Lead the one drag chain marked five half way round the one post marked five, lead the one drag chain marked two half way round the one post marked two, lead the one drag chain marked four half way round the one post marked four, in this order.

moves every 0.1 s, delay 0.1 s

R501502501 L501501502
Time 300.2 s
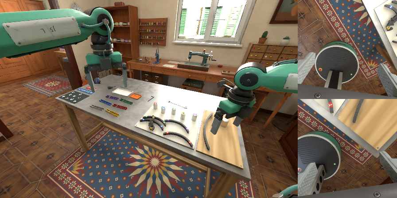C531 R573587333501600500594499535110e642521274 L459554354500600500594500535110e399514287

R501502502
R502502504e501503501
R503504507500501501500e505510502
R506506510500502502500e508518503
R508509513501503502500e509524505
R508511516501504502500e510531509
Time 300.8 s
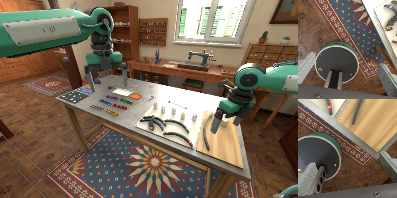C531 R575589336499600501594501533110e646529276 L459554354500600500594500535110e400514287

R507514520500504502500e510538515
R506516523500505502500e508543519
R503520524500505501500e506547522
R500521524500504501500e501548525
R496522525499504501500e497551529
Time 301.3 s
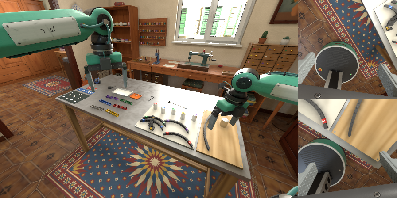C531 R577597348495600501597504525110e649552287 L459554354500600500594500535110e399514287

R492523526499503500500
R488523526499503499500
R485521524e484541532
R482518523500502498500e482534531
R481515521
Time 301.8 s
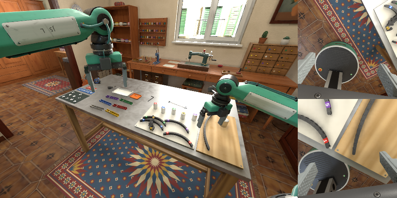C531 R572607359496600500598504520110e642576303 L459554354500600500594500535110e399514287

R481513518500501498500
R484510514500501498500
R486508511500500498500
R490506508500500498500
R494504505
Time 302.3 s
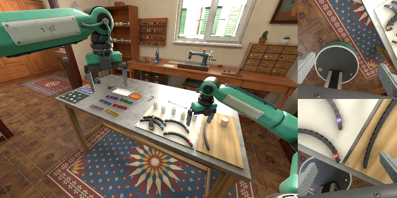C531 R563611367500600500598500519110e633586314 L459554354500600500594500535110e400514287

hold
hold
hold
hold
R501502502
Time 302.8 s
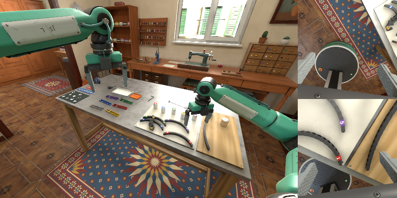C531 R562612367500600500598500519110e633587315 L460553354500600500594500535110e400514287

R502503503
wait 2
R500502501
hold
R500503502500500500460
R499507506500501500460
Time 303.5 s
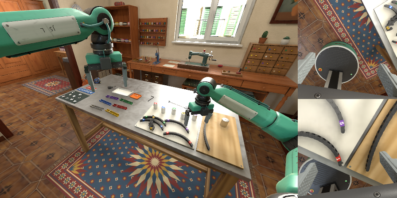C531 R562612368500600500598500519109e633587315 L460554354500600500594500535110e400514287

R498514511500501500460
R495525520500502500460
R492533526500504500461
R492530524
R495521517500502500500
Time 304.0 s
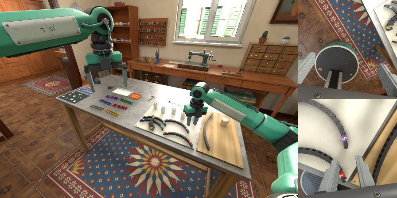C531 R559624377500600500599500514030e627593319 L460554354500600500594500535110e400514287

R498511510
R500505504
hold
hold
R501509501500499500500
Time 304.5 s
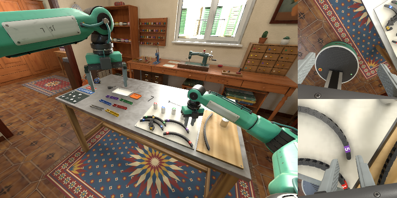C531 R558626379500600500599500513030e626595320 L460553354500600500594500535110e400514287

R502517500500498500500
R502524500
R501527500500499500500
R500525500
R500519501
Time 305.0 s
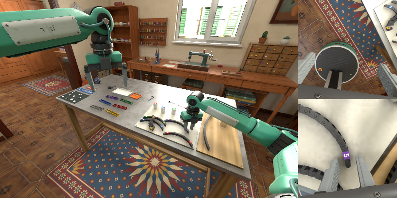C531 R559637379500600500599500515030e627597318 L460553354500600500594500535110e400514287

R501511502
R501505501
R501502501
R501502501500500500470
hold
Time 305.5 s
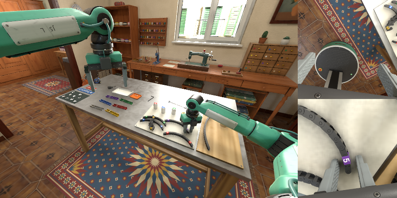C531 R559639379500600500599500515030e627598317 L460554354500600500594500535110e400514287

hold
hold
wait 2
R500496502
R500490502500502500500
R499486502500512500500
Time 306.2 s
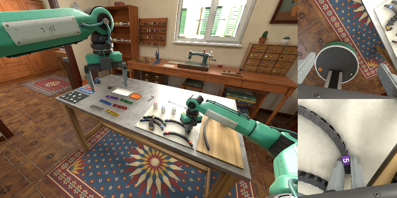C531 R559638379500600500599500515011e627597318 L460554354500600500594500535110e400514287

R498486501500525500500e498495504
R496487502500534501500
R495488502499538501500
R496488502499538500500
R498486502500536500500
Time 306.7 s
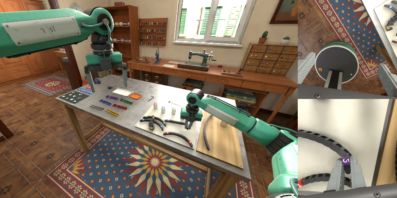C531 R557630379500600500593500463011e624598320 L460554354500600500594500535110e400514287

R501479502500529500500e501487505
R505471501500523500500e505476505
R509464501500522500500e507471504
R512462501499521500500e508470502
R517465500499510500500e509475498
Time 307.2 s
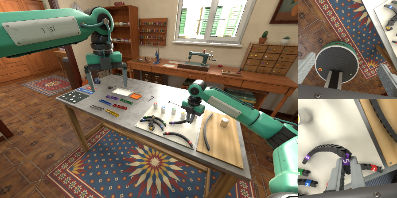C531 R559615379500600501564500423011e627586322 L460554354500600500594500535110e400514287

R520472500500496500500e509484494
R520484502500483500500e508490493
R518494505500474500500
R515499511500467500500 L500502502
R511501516500464500500
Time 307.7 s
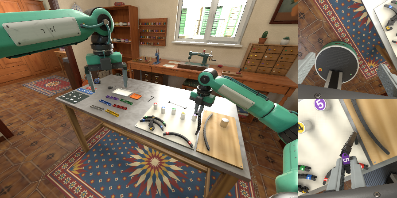C531 R569604380500600500583500445011e631581319 L459554354500600500594500535110e399514287

R506503518500468500500
R500506520500475499500
R495511525500484499500
R492516528500491500500
R492515524500496500500
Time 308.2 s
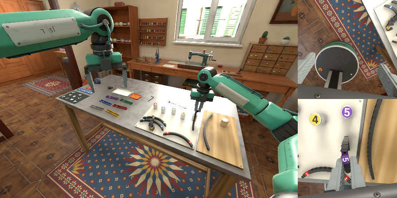C531 R569607390500600500598500481011e624584325 L459554354500600500594500535110e399514287

R494511516
R497507508
hold
hold
hold
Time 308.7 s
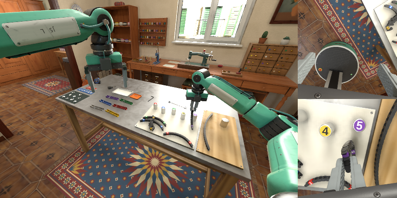C531 R567611395500600500599500483011e622586327 L459554353500600500594500535110e399514287

R500508505
R500516510
R503525519
R506531527
R510530532
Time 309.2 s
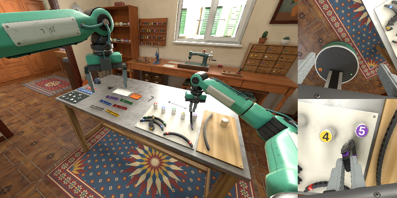C531 R567617401500600500599500483011e618589329 L459554354500600500594500535110e399514287

R514524533501501500500
R524515526501502500500e497497504
R532508515501504499500
R533503499501506500500
R528502486500507500500
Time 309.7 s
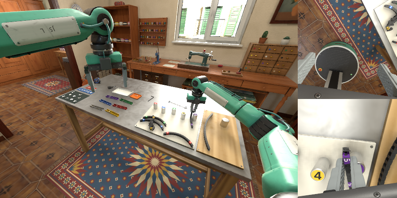C531 R580625411500600500597500478011e618588329 L460554353500600500594500535110e400514287

R519502477500508500500
R507502472500509500500
R496504472499509500500
R489508475499509500500
R487515481499509501500
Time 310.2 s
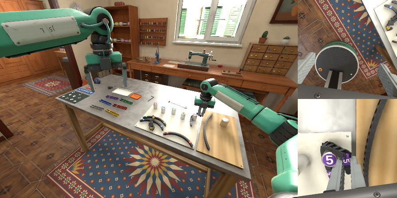C531 R583626399500600501593500464011e629587320 L459554353500600500594500535110e399514287

R487522487499508501500
R489524493499507501500
R492522497500505500500
R494519498500503500500
R496517499500503500500
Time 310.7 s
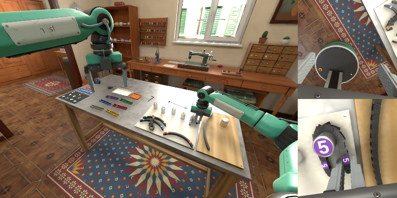C531 R577636393500600500588500452011e629590318 L459554354500600500594500535110e399514287

R498511500
hold
hold
hold
R500502502500500500511
hold
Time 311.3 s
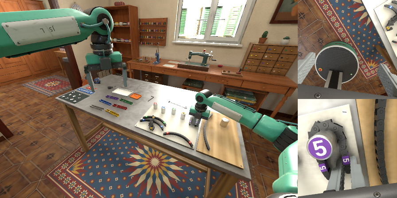C531 R576639393500600500587500451011e629590318 L459554353500600500594500535110e399514287

hold
R501502501
hold
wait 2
R500494501
R500485501
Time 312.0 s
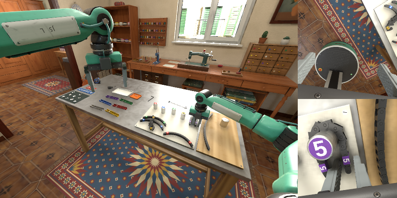C531 R576638393500600500587500451022e629590318 L459554353500600500594500535110e399514287

R498471501500496500500
R493463501500492500508e498489506
R481468499499489500500e493493510
R469479497499487500500e487500514
R458489495500487500500e481505518
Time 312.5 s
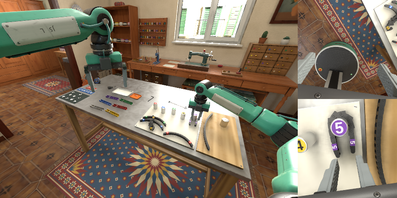C531 R568623392500600500593500464030e626587323 L459554354500600500594500535110e399514287

R451495494500487500500e477507520
R448499493499487500500
R448500493499487501500
R448503493500487501500e472503521
R449505493500486500500e472498521
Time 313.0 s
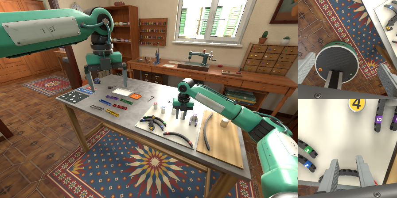C531 R539621387500600500600500490030e612591333 L460554353500600500594500535110e400514287

R450508493500486500500e469501520
R454510493500487501500
R465510495500491501500
R479507497500494500500
R491504499
